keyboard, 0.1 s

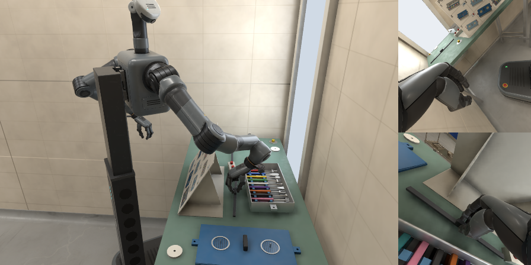R 163 777 1093, 0 100 -1, -99 0 11, 6, tips 17 37 124, 25 60 125, 6 60 125, -13 40 61. L -353 745 1628, 0 100 0, -94 0 34, 19, tips 17 -29 123, 25 -65 124, 6 -64 124, -13 -40 67. Base. Camera 810, 0 40 91, 100 1 0

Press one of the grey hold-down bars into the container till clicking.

R> r7 x6
